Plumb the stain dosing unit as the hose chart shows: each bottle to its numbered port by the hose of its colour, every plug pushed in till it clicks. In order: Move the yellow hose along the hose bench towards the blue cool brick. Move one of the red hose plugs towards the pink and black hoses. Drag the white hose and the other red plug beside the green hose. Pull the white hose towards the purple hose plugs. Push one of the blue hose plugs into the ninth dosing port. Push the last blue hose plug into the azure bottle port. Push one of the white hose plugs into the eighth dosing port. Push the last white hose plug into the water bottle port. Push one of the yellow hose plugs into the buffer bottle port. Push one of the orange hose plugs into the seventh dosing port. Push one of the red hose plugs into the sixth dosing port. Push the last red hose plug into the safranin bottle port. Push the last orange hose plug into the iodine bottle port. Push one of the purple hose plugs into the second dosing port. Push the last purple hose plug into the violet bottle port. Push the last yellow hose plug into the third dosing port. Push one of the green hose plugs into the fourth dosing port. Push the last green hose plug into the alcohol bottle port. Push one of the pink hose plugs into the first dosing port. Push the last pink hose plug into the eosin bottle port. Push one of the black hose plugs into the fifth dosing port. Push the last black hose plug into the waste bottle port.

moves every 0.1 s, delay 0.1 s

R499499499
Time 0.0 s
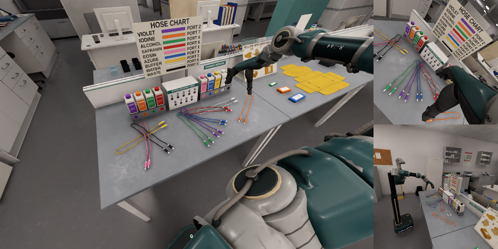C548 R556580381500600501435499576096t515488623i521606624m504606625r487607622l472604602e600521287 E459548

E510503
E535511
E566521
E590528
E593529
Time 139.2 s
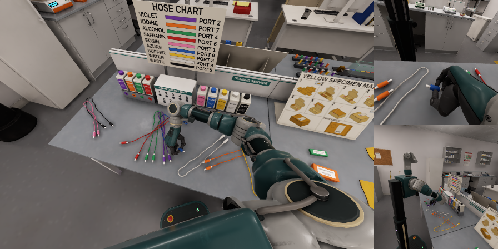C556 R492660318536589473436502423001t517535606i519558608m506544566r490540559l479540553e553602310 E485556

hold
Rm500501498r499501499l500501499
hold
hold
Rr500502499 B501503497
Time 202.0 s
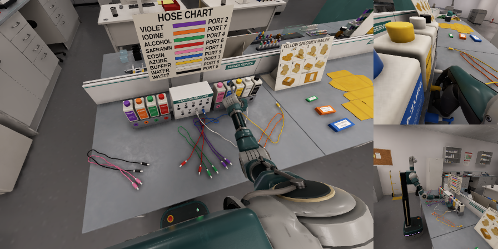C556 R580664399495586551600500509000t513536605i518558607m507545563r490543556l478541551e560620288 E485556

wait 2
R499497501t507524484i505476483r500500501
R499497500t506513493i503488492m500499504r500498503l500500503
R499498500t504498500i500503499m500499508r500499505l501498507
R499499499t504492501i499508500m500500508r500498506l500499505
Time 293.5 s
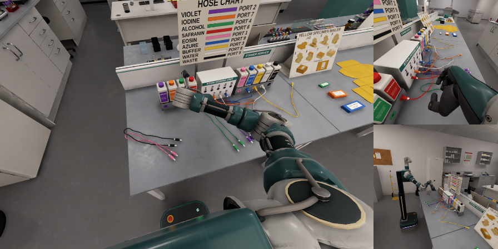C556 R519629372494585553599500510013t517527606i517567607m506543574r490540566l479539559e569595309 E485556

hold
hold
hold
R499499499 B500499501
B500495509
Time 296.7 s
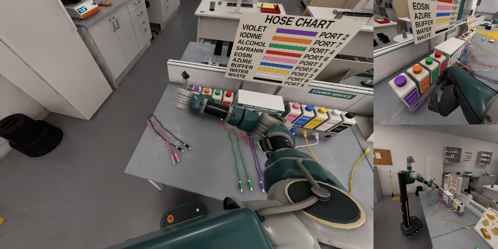C556 R519629371494585553599500510013t517527606i517567607m506543574r490540566l479539559e569595309 E485556

R535511470490485498500
R549515459488480497500
R549515458487478497500e565471463
R548516457486478496500e561462461
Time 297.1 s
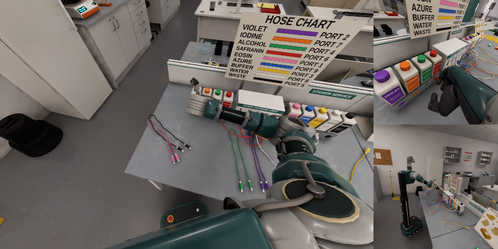C556 R531633361488590542596500527012t517527606i517566607m506543574r490540566l479539559e586592300 E485556

R546515459487479495500e553457461
R540513463489481494500
R533510470491485495500
R519505483495491497500
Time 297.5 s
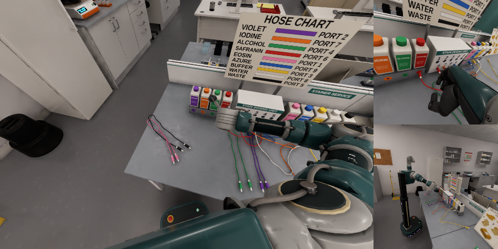C556 R549640345485597521584501554012t517527606i517566607m506543574r490540566l479539559e607577285 E485556

R507502493
hold
hold
hold
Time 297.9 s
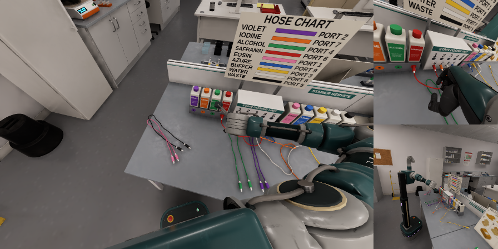C556 R554641340486598516580502561012t517527606i517566607m506543574r490540566l479539559e611572281 E485556

R499499499e501504496
Re500512492
Re500516489
Re500517488
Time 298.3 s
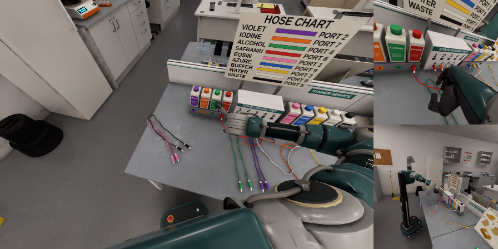C556 R554641340486598516580502560012t517527606i517566607m506543574r490540566l479539559e611574280 E485556

Re499517488
Re498519487
Re496523485
Re494526483
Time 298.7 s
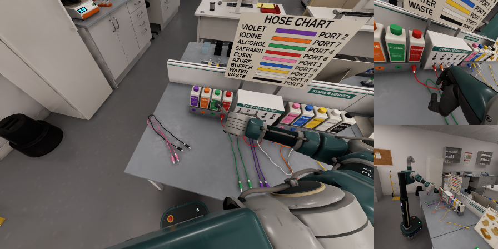C556 R554641340486598515580502561012t517527606i517566607m506543574r490540566l479539559e610581275 E485556

Re492529481
Re489531480
Re486534479
R499499500e482535478
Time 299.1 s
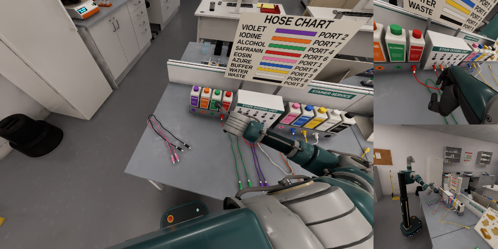C556 R554641340486598515580502561012t517527606i517566607m506543574r490540566l479539559e607593268 E485556

Re478537477
Re474537477
Re471536478
R500499499e467534479
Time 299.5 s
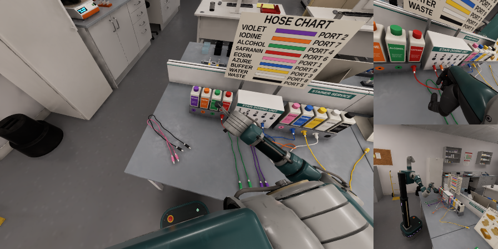C556 R554641341485598515579503561012t517527606i517566607m506543574r490540566l479539559e598608259 E485556

Re464533481
Re468526485
hold
hold
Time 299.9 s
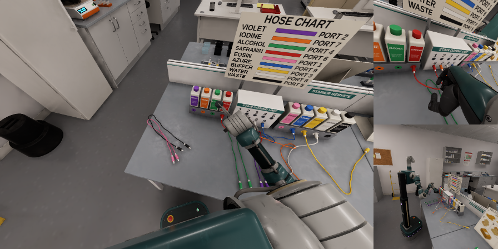C556 R554641341485598515579503561012t517527606i517566607m506543574r490540566l479539559e584621252 E485556

hold
hold
R501500497501499500500
R514503489501489500500
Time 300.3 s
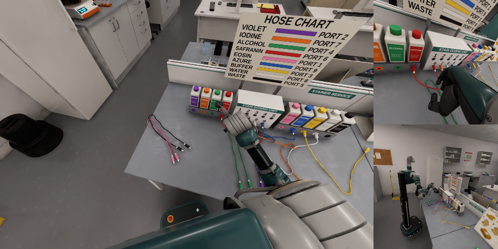C556 R554641341486598515579502561012t517527606i517566607m506543574r490540566l479539559e583622251 E485556

R528506479501479501500
R536506473502471502500
R536505472502469503500
R533505475502468502500
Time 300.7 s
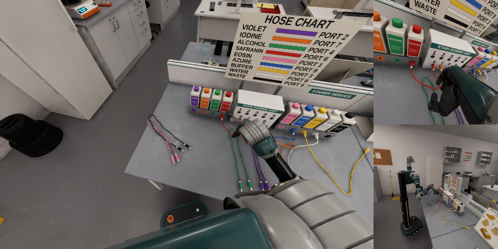C556 R563644334481597512562503578012t517527606i517566607m506543574r490540566l479539559e596612236 E485556

R531505477502468502500e531442462
R530505478502469503500e523448472
R530504479501470503500e521450484
R529504481501471503500e515463493
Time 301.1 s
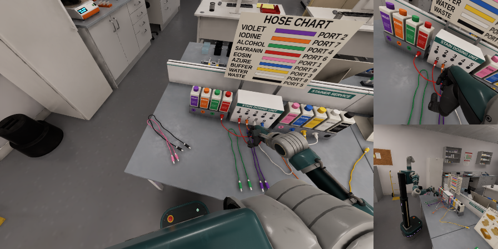C556 R576646324474596503521502598012t517527606i517566607m506543574r490540566l479539559e608589220 E485556

R527504483500473502500e504487496
R526504483500473502500e493512496
R525504481499470503500e488527501
R526505479499467503500e494521511
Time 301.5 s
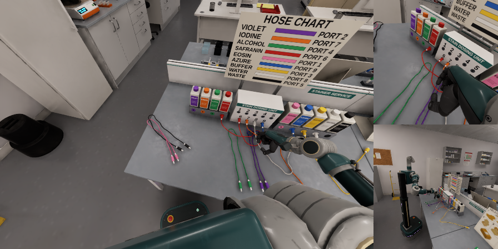C556 R587647316471595493483502598012t517527606i517566607m506543574r490540566l479539559e610582217 E485556

R527505479499466503500
R528505479498467503500
R528504479497467503500
R528505478497467502500
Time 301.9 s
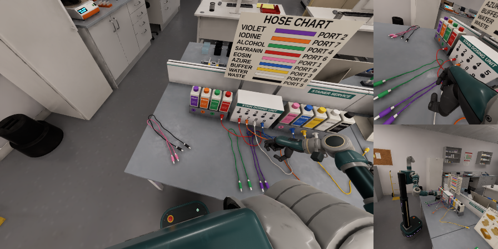C556 R599649308473594479441501581012t517527606i517566607m506543574r490540566l479539559e610587222 E485556

R528505478497467501500
R528505478497467501500
R529505478496467500500
R529506477496467500500e509484534
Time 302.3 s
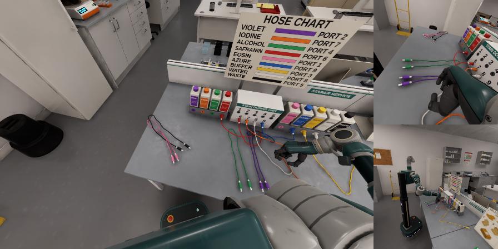C556 R611651298483593466412501547012t517527606i517566607m506543574r490540566l479539559e614584234 E485556

R530506476496467500500e507484532
R532507475496467499500e505487530
R534509473496468499500e502491525
R531512474497471499500e501497521
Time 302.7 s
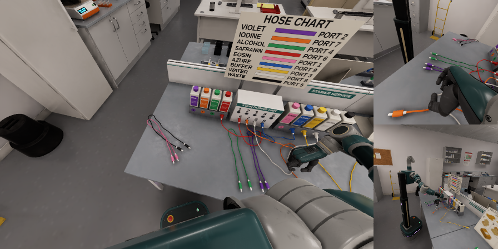C556 R624654289500591458400501504012t517527606i517566607m506543574r490540566l479539559e617578245 E485556

R525516479498478499500e499502517
R515515487498486499500
R506508493499493499500
hold
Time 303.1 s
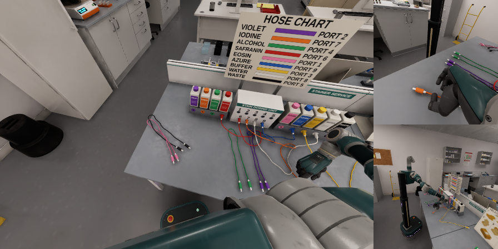C556 R636660281514589457404501473012t517527606i517566607m506543574r490540566l479539559e617577251 E485556

hold
hold
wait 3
R498499499
hold
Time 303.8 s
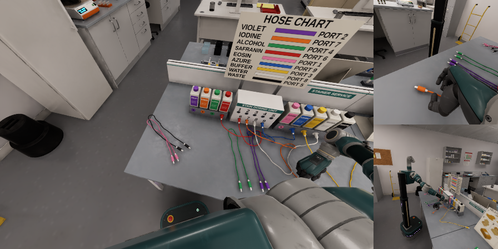C556 R636661280515589458405502470012t517527606i517566607m506543574r490540566l479539559e617577251 E485556

hold
R500506488500498500500
R502513477500497500500
R503518474500496500500
R503517480500497500500
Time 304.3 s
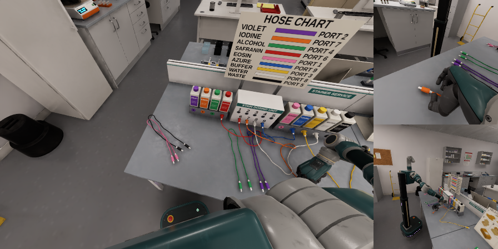C556 R637664275516589458405502468012t517527606i517566607m506543574r490540566l479539559e617578249 E485556

R501516488
R499514494
R499512498500499499500
R498511499
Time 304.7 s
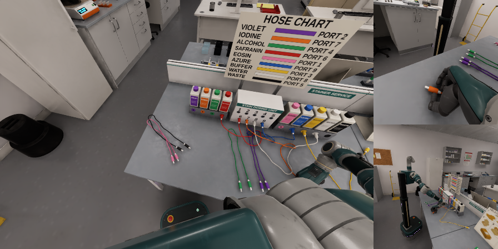C556 R638671271517589458406502466012t517527606i517566607m506543574r490540566l479539559e615582248 E485556

hold
R498504499
R499504499t500505499i500497500m500500499r500500498l500500499
Rt500509497i501494498m501500497r500500497l500500497
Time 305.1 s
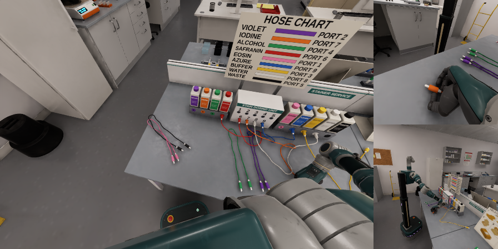C556 R639672271518589458406502465012t518527606i518566606m506543574r490540566l479539559e615584249 E485556

Rt500510497i501492498l501500497
Rm500500497r500500497
Rt499501501i499499502m500500497r500500497l501501497
Rt499496503i499504504m500500497
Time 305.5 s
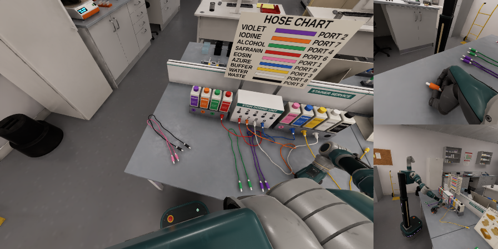C556 R638673271518589458406502465002t519535603i519560604m506543570r490540563l479539556e615584249 E485556

Ri499503503m500500497r500501498
R499501498m500500501r499501500l500500501
R499500497m500500503r499500502l500500502
R499501497
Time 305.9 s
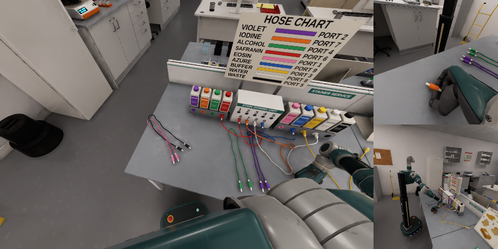C556 R639673271518589458406502465004t518533605i518560605m506543568r490541561l479540555e615584249 E485556

R499503497t499496501i499505502m500500503r500500502l500499503
Rr500500502
hold
Rt499500502i499501503
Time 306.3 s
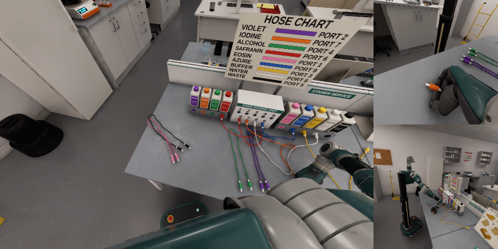C556 R639673271518589458406502465006t518531605i518562605m507543572r490540564l479539558e615584249 E485556

Rm500500501
hold
hold
hold
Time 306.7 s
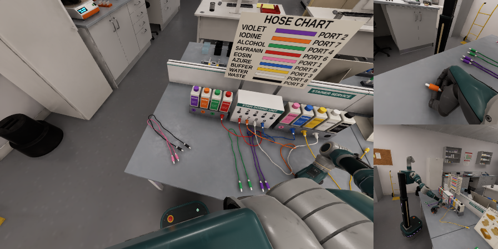C556 R639672271518589458406502465006t518531606i518561606m507543572r490540564l479539558e615584249 E485556

hold
hold
hold
Rt500504499i500498500
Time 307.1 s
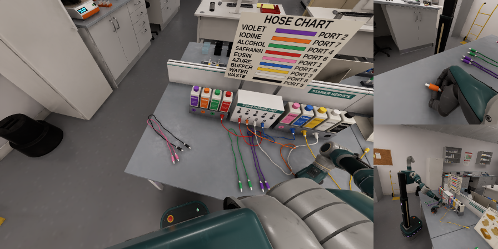C556 R639672271518589458406502465006t518532606i518561606m507543572r490540564l479539558e615584249 E485556

R499502498t500510496i501492497m500501498r500500498l500501498
Rt501515493i502487494m500500497r500500497l501501497
Rt501515493i502487494m500500497
Rm500500497r500500497l501501498
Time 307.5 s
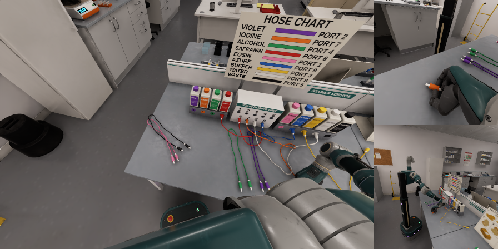C556 R639673271518589458406502465001t518535604i519559605m507543570r490540562l479540556e615584249 E485556

Rm500500497r500500497l500500498
Rm500500497l500500498
R498501498m500500497r500501497l500500498
R498497498
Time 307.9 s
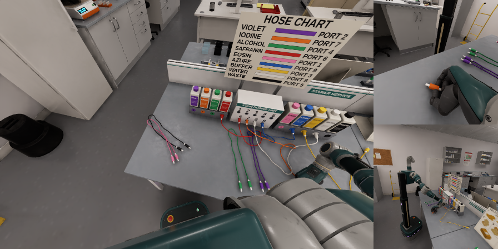C556 R639672271518589458406502465000t518536605i518559606m507543566r490540559l479540553e615584249 E485556

R498491498m500501497r500501498l500501498
R499483498t501512494i502488494r500501498
R499476499t501507496i502492496m500501498
R499471499t501504498i501495498r500501499l500501499
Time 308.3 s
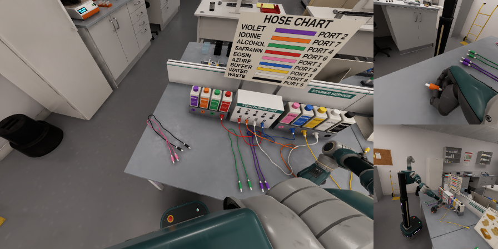C556 R638668270518589458406502465000t518536605i518559606m507544563r490542556l478541551e616581247 E485556

R498471499r500501499
R498481499e504487498
R498492499t500508497i501493497
Rt500507497
